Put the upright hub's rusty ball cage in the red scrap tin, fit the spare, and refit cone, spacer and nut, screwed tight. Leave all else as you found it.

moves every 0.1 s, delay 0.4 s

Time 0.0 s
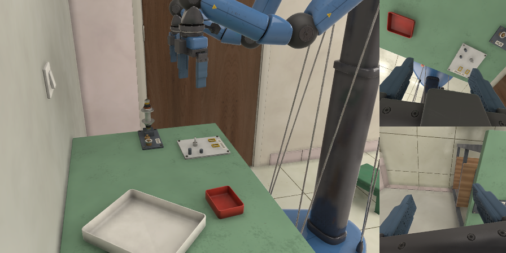C524 R489596633500600500548500412094e563563615 L503574499500600500452500588094e578539506

hold
B502501500
B507504500
B514509500
R499500498 L499501498 B521513500
B526515501
B529517501
B529518501
B528517500
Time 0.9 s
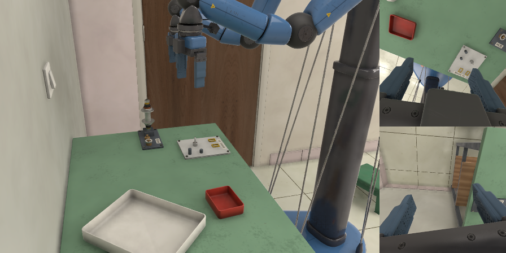C524 R488596629500600500548500412094e561563612 L501574496500600499452500588094e577539504

B525515500
B520512500
B515509500
B508505500
hold
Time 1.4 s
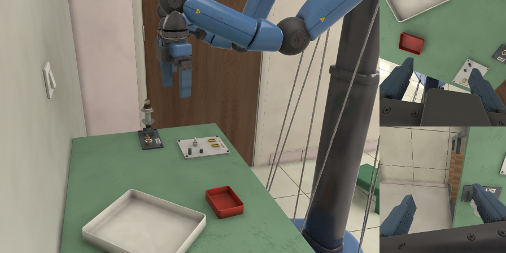C524 R477596612500600500548500412094e552563596 L491575478500600500452500588094e568539488

hold
hold
hold
hold
hold
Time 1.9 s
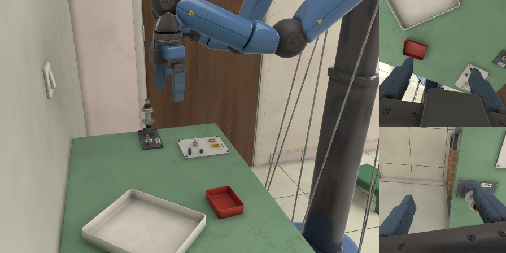C524 R474596606500600500548500412094e548563589 L488575473500600500452500588094e564539481

R494503485500515500460 L503501484
R488507472500530500460 L507500470
R485509463500540500460 L511500458
R484510458500546500460 L514500449
R483511455500549500460 L515501444
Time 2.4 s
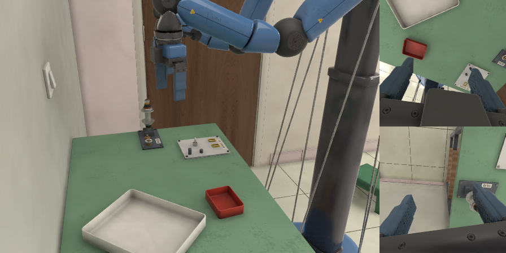C524 R474596606500600500546500411094e548563589 L488574473500600500452500588094e564539481

R481511455500549501472 L514502444
R483510461500544501500 L514501444
R486508468499537500500 L516500444
R492505480499523500500 L521500445
L525500446
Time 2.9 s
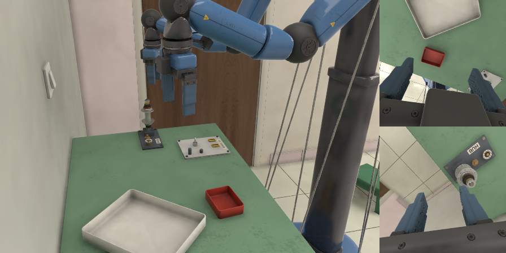C524 R465602585500600501467501406050e544561584 L495575447500600500452500588094e567541470

R501499500500502501500 L529500448
L532499450
L536500453
L539500455
L541500457
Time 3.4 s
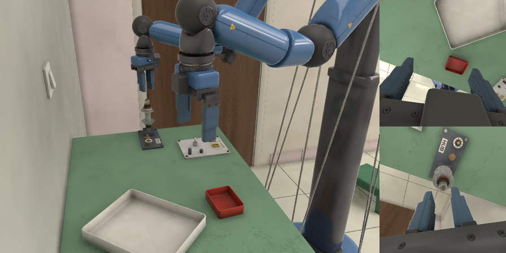C524 R460605573500600500429500430029e539559579 L506575417500600500452500588094e572539456

L543500458
L543500459
L542499460
L537499466
R500500500 L528500474
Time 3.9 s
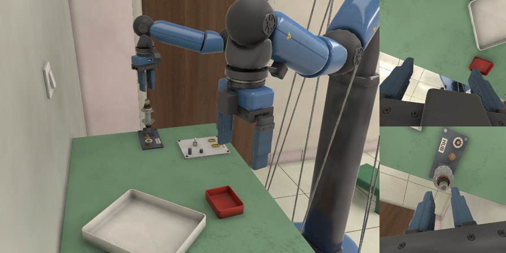C524 R460605573500600500428500430029e539559579 L527575391500600500452500588094e581540444

L515500485
L505499495
L500499500
hold
hold
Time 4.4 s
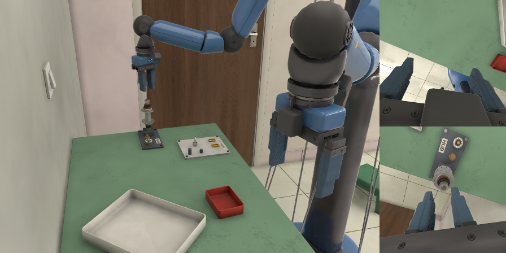C524 R461605573500600500428500430029e539559579 L546575373500600500452500588094e591540435

hold
R501499500
R501499501
hold
hold
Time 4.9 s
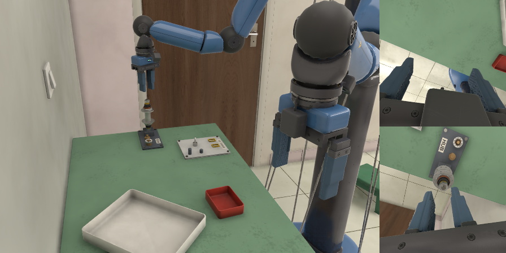C524 R460605573500600500428500430029e539559579 L546575373500600500452500588094e591540435

R500502500500519500500
R500503500500538500500
R499504500499545500500
R499504500499546500500
R500504500500546500500
R499504501500546500500
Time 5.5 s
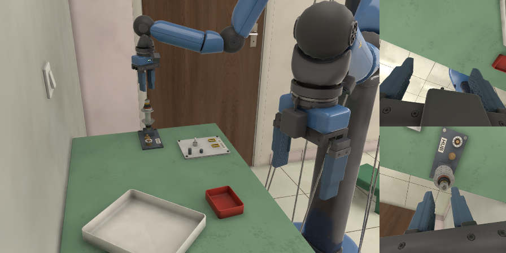C524 R461605573500600500421500439029e539559579 L546575373500600500452500588094e591540435

R499504501500546500500
R499504500500546500500
R500504500500546500500
R500504500500546500500
R499504500500546500500
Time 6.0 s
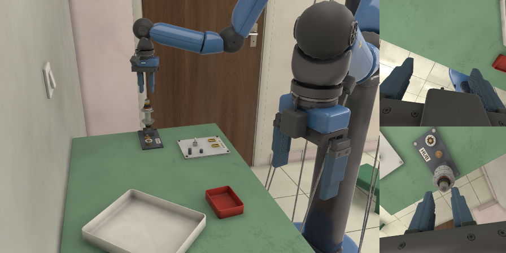C524 R460608573500600500402500520029e539559579 L546575373500600500452500588094e591540435

R499503500500543500500
R500502500500527500500
hold
hold
hold
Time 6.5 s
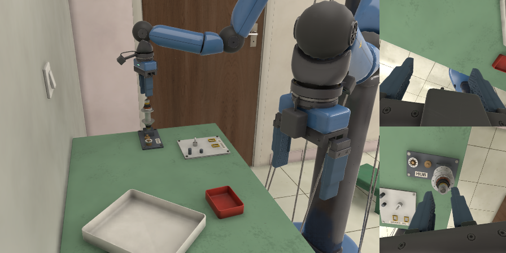C524 R460610573500600500445500583029e539559579 L546575373500600500452500588094e591540435

R500507500501501500500
R501514500
R501515500500501500500
R500511500
R500505501
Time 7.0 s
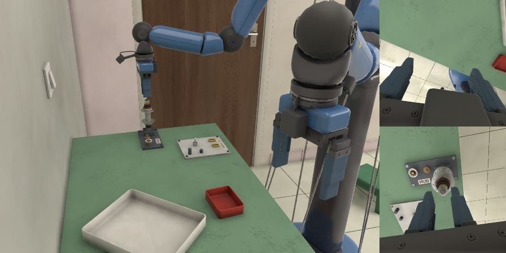C524 R459611573500600500474500597029e539559579 L546575373500600500452500588094e591540435

hold
R500500500
R500500500500500501471
hold
hold
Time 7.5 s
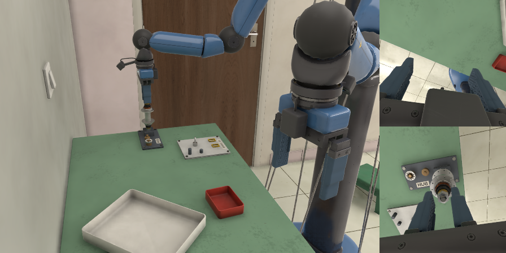C524 R460617573500600500476500597029e539559579 L546575373500600500452500588094e591540435

hold
hold
hold
hold
hold
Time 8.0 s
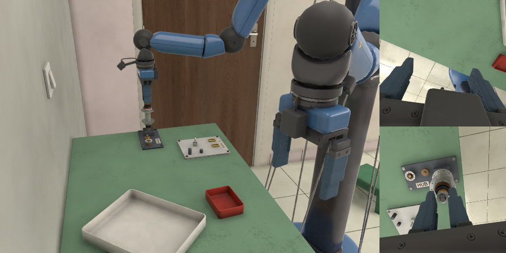C524 R460617573499600500476500597017e540559579 L546575373500600500452500588094e591540435

hold
hold
R499500500
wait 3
R499500500500478499500
R499500500500456499500
R499500500500448499500
R499500500500447499500
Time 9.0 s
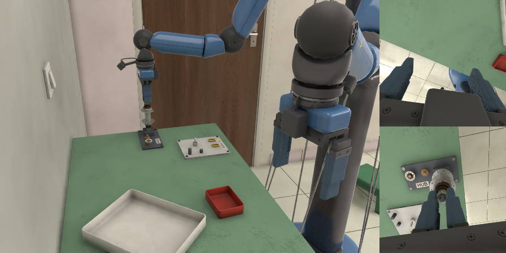C524 R460617573499600500476500597016e540559579 L546575373500600500452500588094e591540435

R499500500500447499500 L500500500
R499500500500447499500
R499500500500447499500
R499500500500446499500
R499500500500446500500
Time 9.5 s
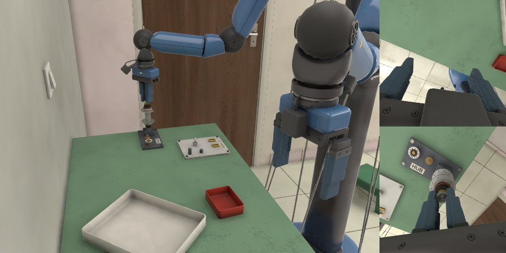C524 R460617573500600500413500549016e539559579 L546575373500600500452500588094e591540435

R500500500501447500500
R500500500501447500500
R500500500501448500500
R500500500501448500500
R500500500501447500500
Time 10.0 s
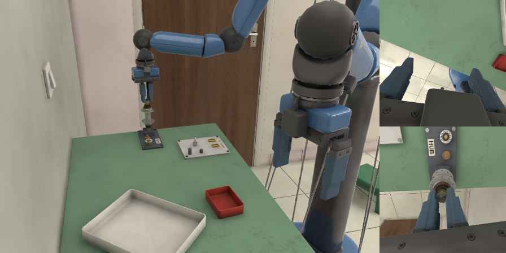C524 R460617573500600500411500454016e539559579 L546575373500600500452500588094e591540435

R500500500501447500500
R500500500501447500500
R500500500500447500500
R500500500500447500500
R500500500500448500500
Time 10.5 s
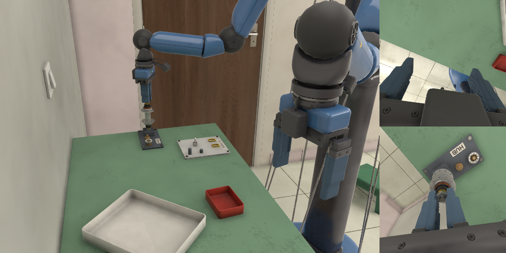C524 R460617573500600500491500400016e539559579 L546575373500600500452500588094e591540435

R500500500500448500500
R500500500500448500500
R500500500500447500500
R500500500500447500500
R499500500500448500500
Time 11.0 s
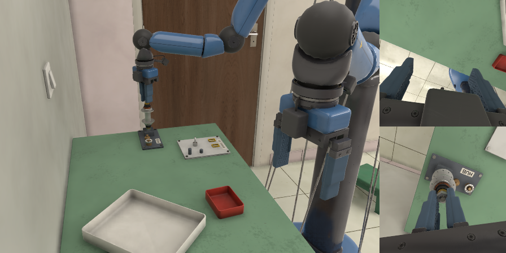C524 R460617573500600500572500430016e539559579 L546575373500600500452500588094e591540435

R499500500500448500500
R499500500500447500500
R499500500500447500500
R499500500500448500500
R499500500500447500500
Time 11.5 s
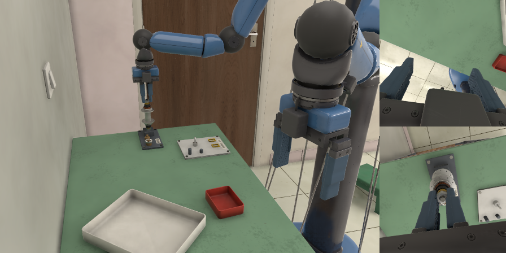C524 R460617573500600500595500531016e539559579 L546575373500600500452500588094e591540435

R499500500500451500500
R499500500500470500500
hold
R499500500500498500500
hold
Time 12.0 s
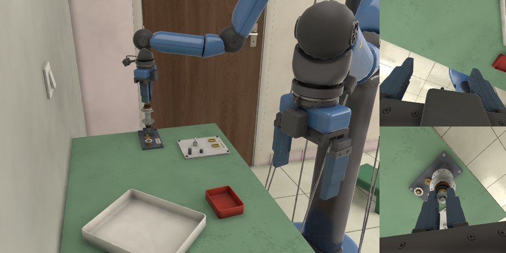C524 R460617573500600500534500594016e539559579 L546575373500600500452500588094e591540435

hold
R499500500500501500511
hold
hold
hold
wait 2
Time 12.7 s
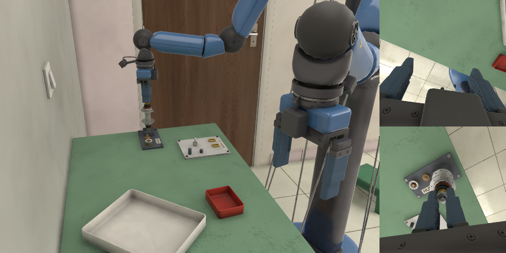C524 R460617573500600500507500600016e539559579 L546575373500600500452500588094e591540435

R501499500500504500500
R501499500500523500500
R500500500500542500500
R500500500500551500500
R500500500500553500500
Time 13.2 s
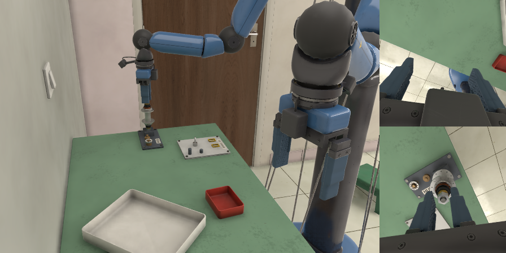C524 R459617573500600500508500600027e539559579 L546575373500600500452500588094e591540435

R500500500500553500500
R500499501500554500500
R500499501500554500500
R501500500500553500500
R501500500500553500500
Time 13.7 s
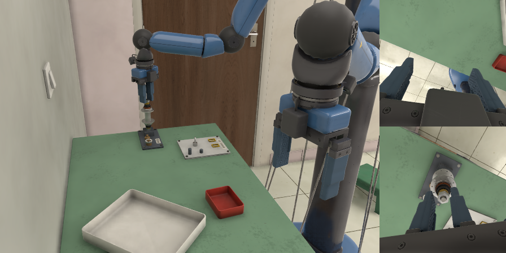C524 R459617573500600500565500576027e539559579 L546575373500600500452500588094e591540435

R500500500500553500500
R500500500500553500500
R500499500500553500500
R500499500500554500500
R500500500500553500500
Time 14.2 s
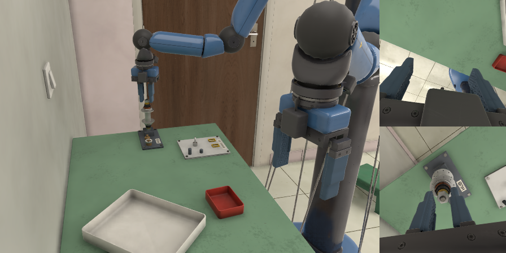C524 R459617573500600500597500476027e539559579 L546575373500600500452500588094e591540435

R500500500500553500500
R500500500500553500500
R500499500500553500500
R501499500500553500500
R501500500500553500500
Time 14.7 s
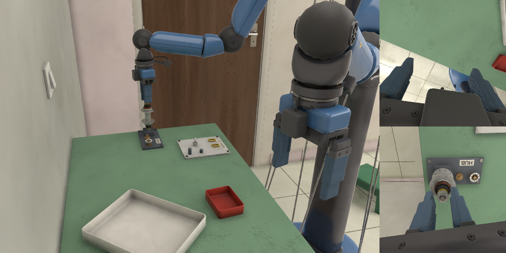C524 R459617573500600500531500405027e539559579 L546575373500600500452500588094e591540435

R501500500500553500500
R500500501500554500500
R500500501500554500500
R500500500500553500500
R500499500500553500500
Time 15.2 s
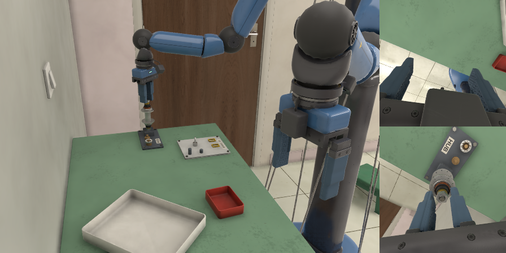C524 R459617573500600500445500417027e539559579 L546575373500600500452500588094e591540435

R500499500500553500500
R500500500501549500500
R500500500501531500500
R500499500500511500500
hold
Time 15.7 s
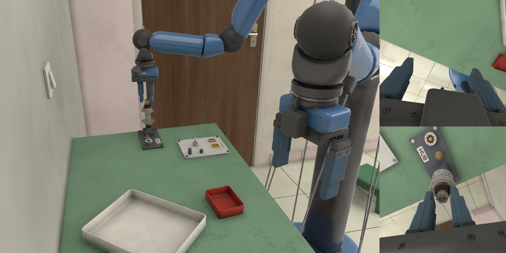C524 R459617573500600500401500513027e539559579 L546575373500600500452500588094e591540435

R500500500500500500473
hold
hold
hold
hold
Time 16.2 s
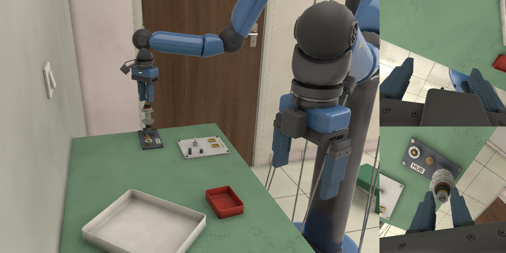C524 R459617573500600500418500557027e539559579 L546575373500600500452500588094e591540435

hold
R500499501500496501500
R500499501500478501500
R500499501500458500500
R500499501500448500500
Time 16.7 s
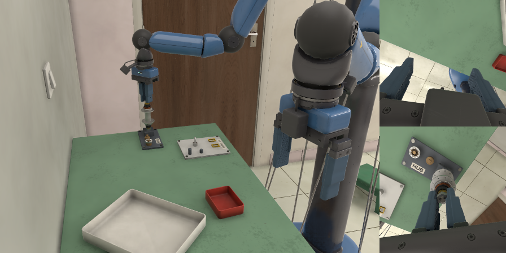C524 R459617573501600500418500557016e539559579 L546575373500600500452500588094e591540435

R500499501500446500500
R499499501500447500500 L500499501
R499499501500447500500
R499499501499446500500
R499499501499446500500
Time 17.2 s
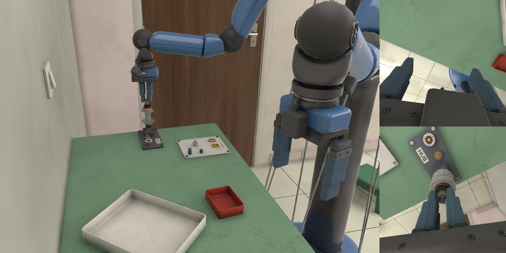C524 R460617573500600500400500498016e539559579 L546575373500600500452500588094e591540435

R499499501500446500500
R499499501500446500500
R498499500500447499500
R498499500500447499500
R498499500500446500500
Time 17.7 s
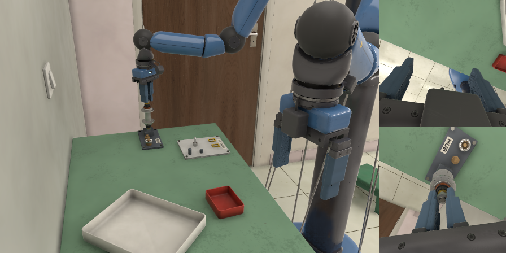C524 R460617573500600500449500414016e540559579 L546575373500600500452500588094e591540435

R498499500500446500500
R498499500500446499500
R499499500500447499500
R499499499500446500500
R499499499500446500500
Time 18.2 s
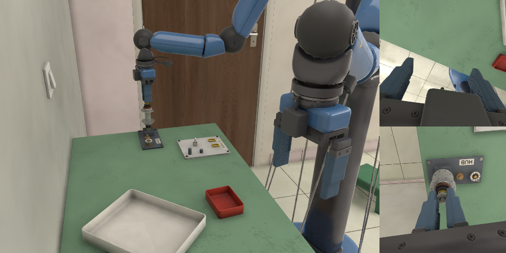C524 R460617573500600500536500407016e540559579 L546575373500600500452500588094e591540435

R499499499500447500500
R499499499500447500500
R499499499500446500500
R500499499500446500500
R500499499500447500500
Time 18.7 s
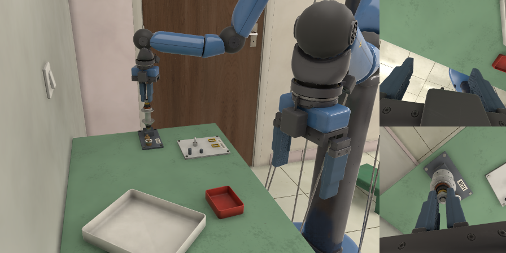C524 R460617574500600500600500490016e540559579 L546575373500600500452500588094e591540435

R500499499500447500500
R500499499500447500500
R500499499500450500500
R500499499501469500500
R500500500501489500500
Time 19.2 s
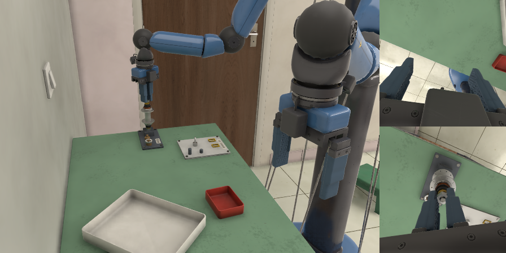C524 R459616574500600500561500579016e539559579 L546575373500600500452500588094e591540435

hold
hold
R501500500500501500511
hold
hold
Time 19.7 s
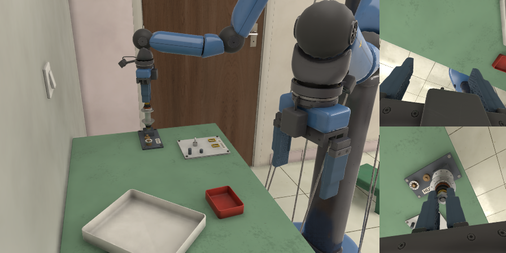C524 R459616573500600500508500600016e539559579 L546575373500600500452500588094e591540435

hold
R500499500
hold
R500500500501503500500
R500500500500522500500
R500500500500542500500
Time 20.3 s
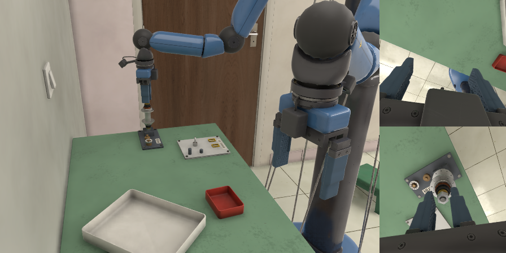C524 R459617573500600500508500600027e539559579 L546575373500600500452500588094e591540435

R500499501500551500500
R500499500500553500500
R501500500500554500500
R501500500500554500500
R500500500500553500500
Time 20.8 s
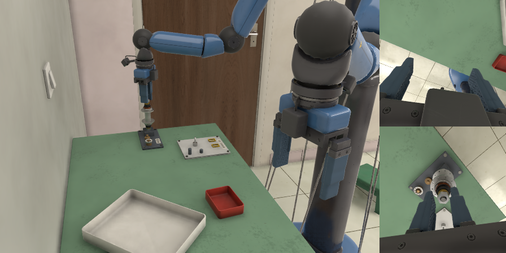C524 R459617573500600500540500592027e539559579 L546575373500600500452500588094e591540435

R500499500500553500500
R500499500500553500500
R500500500500553500500
R500500500500553500500
R500500500500553500500
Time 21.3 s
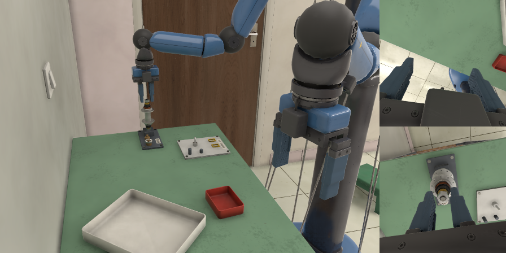C524 R459616573500600500599500515027e539559579 L546575373500600500452500588094e591540435

R500500500500554500500
R500500501500554500500
R500499501500553500500
R501499500500553500500
R501499500500553500500
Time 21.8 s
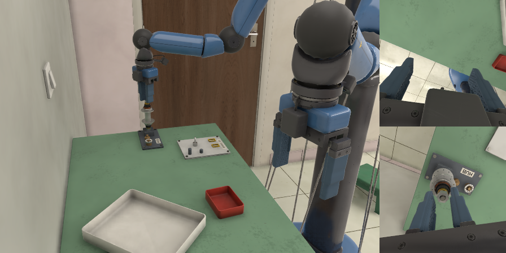C524 R459616573500600500566500425027e539559579 L546575373500600500452500588094e591540435

R500500500500553500500
R500500500500553500500
R500500500500553500500
R500500500500553500500
R500500500500553500500
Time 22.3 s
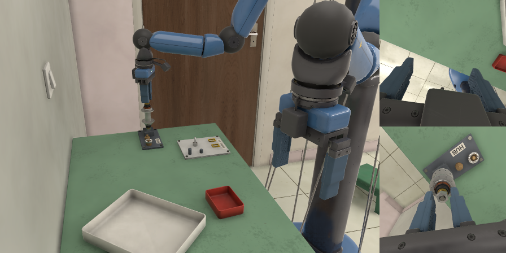C524 R459616573500600500481500402027e539559579 L546575373500600500452500588094e591540435

R501499500500553500500
R501499500500553500500
R500500500500554500500
R500500500500550500500
R500500501500531500500
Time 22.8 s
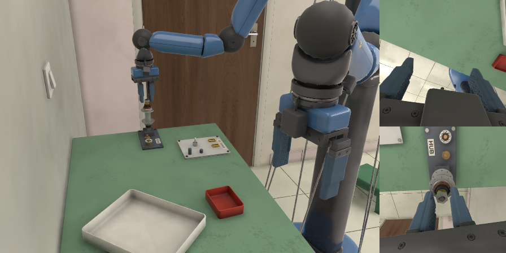C524 R459617573500600500404500473027e539559579 L546575373500600500452500588094e591540435

hold
hold
R500499500501500501473
hold
R501500500500500500500
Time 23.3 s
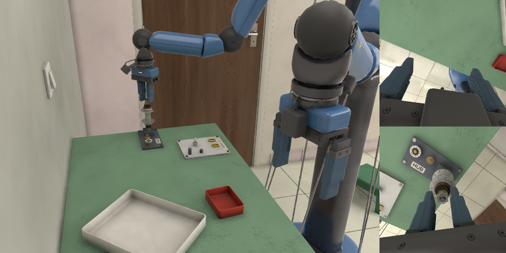C524 R459616573500600500417500556027e539559579 L546575373500600500452500588094e591540435

R500500500
hold
hold
R499499500500496500500
R500499500500477500500
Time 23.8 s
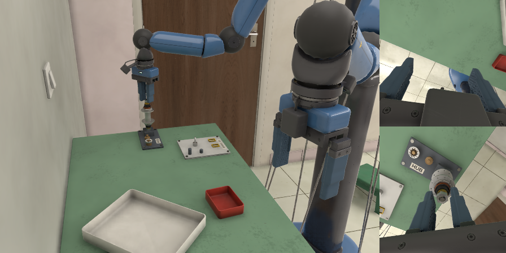C524 R459616573500600500418500557024e539559579 L546575373500600500452500588094e591540435

R500499500500457500500
R500499500500449500500
R499499500500447500500
R499499500500447500500
R499499500500447500500
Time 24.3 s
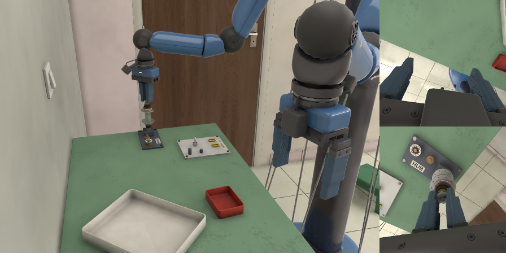C524 R460616573500600500410500545016e539559579 L546575373500600500452500588094e591540435

R499499500500447500500
R499499500500447500500
R499499500500447499500
R499499500500447499500
R499499500500447500500
